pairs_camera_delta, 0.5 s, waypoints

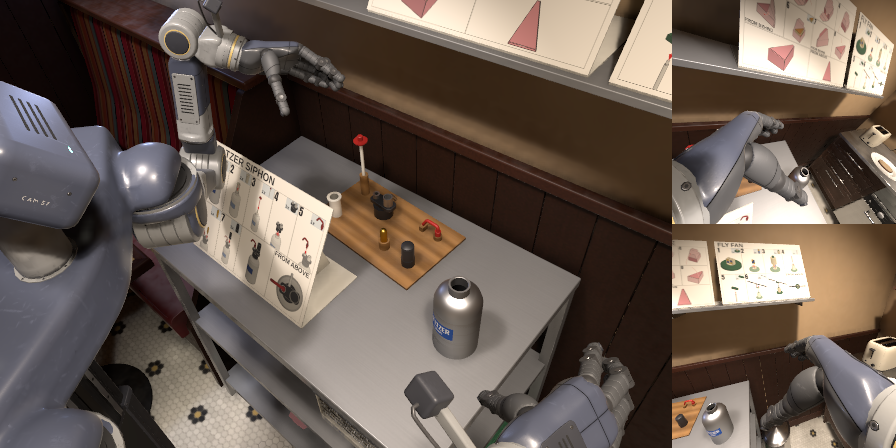R 208 155 549, 16 -6 98, 89 -42 -18, 96, tips 15 -12 123, 21 106 124, 4 106 125, -13 107 122, -28 104 102. L -41 -221 922, 60 79 -11, -76 53 -37, 96, tips 15 12 123, 21 -106 124, 4 -106 125, -13 -107 122, -28 -104 102. Base. Camera 1902, -11 -69 -71

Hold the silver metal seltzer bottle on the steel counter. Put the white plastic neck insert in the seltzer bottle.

R: position x=+0 y=+0 z=+1 | L: position x=+0 y=+0 z=+0 grip=-24 index index_x=-6 index_y=+0 index_z=+0 middle middle_x=+2 middle_y=+62 middle_z=-50 ring ring_x=+2 ring_y=+67 ring_z=-55 little little_x=+7 little_y=+66 little_z=-40 | base forward=+0 left=+0 turn_left=+0.0
